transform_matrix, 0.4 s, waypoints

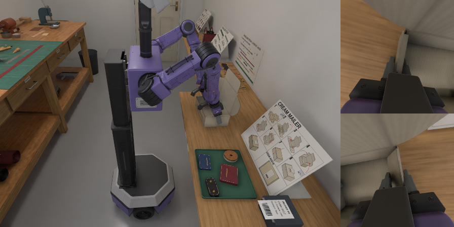R 491 -75 45, 37 1 -93, 3 -100 0, 35. L 485 143 23, 36 2 -93, 2 -100 -1, 19. Base. Camera 44 -1055 841, 11 79 -60, 99 -11 5
right matrix: 0.928 0.033 0.370 0.491 0.031 -0.999 0.012 -0.075 0.370 0.001 -0.929 0.045; gripper: 0.035
left matrix: 0.933 0.023 0.359 0.485 0.018 -1.000 0.017 0.143 0.359 -0.010 -0.933 0.023; gripper: 0.019
base: 0.000 0.000 0.000

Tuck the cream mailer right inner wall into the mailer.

right matrix: 0.926 0.035 0.375 0.494 0.034 -0.999 0.007 -0.088 0.375 0.006 -0.927 0.035; gripper: 0.011
left matrix: 0.927 0.025 0.373 0.488 0.018 -1.000 0.024 0.144 0.374 -0.016 -0.927 0.017
